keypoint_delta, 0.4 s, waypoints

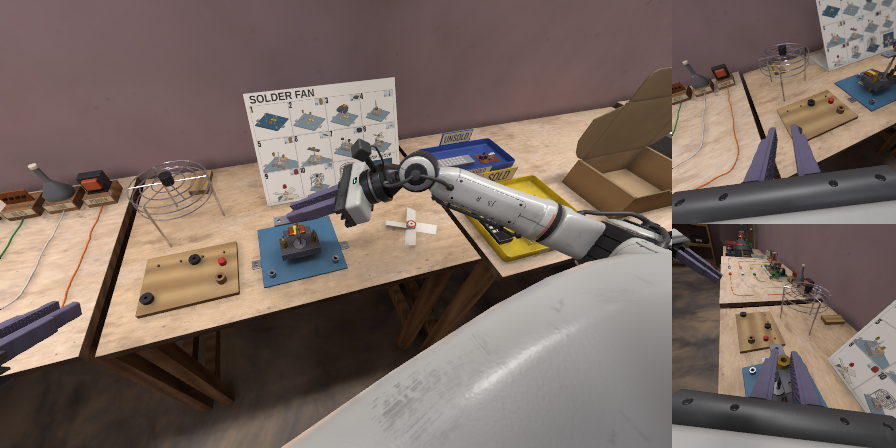R -84 411 405, -86 50 12, 14 0 99, 20. L -440 419 190, 3 57 82, 100 0 -4, 24. Base. Head -30 48. Camera 565, 0 74 67, 100 0 0

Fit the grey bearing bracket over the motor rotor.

R501526500500501506498500495 L500500500 B500500500
